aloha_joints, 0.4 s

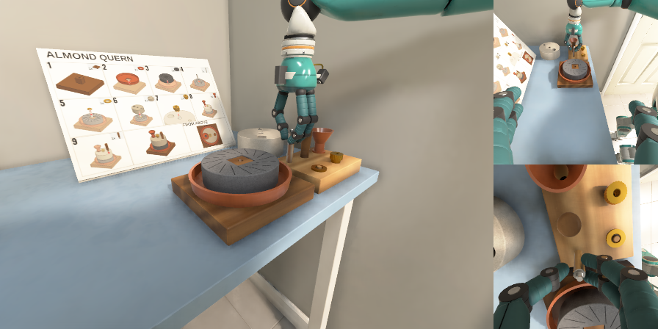R joints 78 78 -53 95 89 -90 -146, 515 -356 893, 1 0 -100, -100 -1 -1, 15, tips 0 -17 145, 12 15 147, -12 16 146. L joints 66 62 -3 109 -65 86 -116, 454 143 1131, 7 -83 -56, -100 -8 0, 126, tips 0 75 145, 12 -74 147, -12 -74 147. Torso joints 430. Base. Head -31 22. Camera 182 -48 1003, 80 -48 -37, -51 -86 0
[1.157, 1.082, -0.053, 1.895, -1.129, 1.496, -2.019, 1.00, 0.000, 0.075, 0.145, 0.012, -0.074, 0.147, -0.012, -0.074, 0.147, 1.356, 1.365, -0.929, 1.657, 1.560, -1.570, -2.543, 0.12, 0.000, -0.017, 0.145, 0.012, 0.015, 0.147, -0.012, 0.016, 0.146, 0.430, 0.000, 0.000, 0.000, -0.540, 0.382]

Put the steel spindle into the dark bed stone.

[1.157, 1.082, -0.052, 1.895, -1.129, 1.496, -2.019, 1.00, 0.000, 0.075, 0.145, 0.012, -0.074, 0.147, -0.012, -0.074, 0.147, 1.356, 1.366, -0.928, 1.657, 1.560, -1.570, -2.543, 0.00, 0.000, -0.010, 0.145, 0.012, 0.006, 0.146, -0.012, 0.010, 0.146, 0.430, 0.000, 0.000, 0.000, -0.540, 0.382]
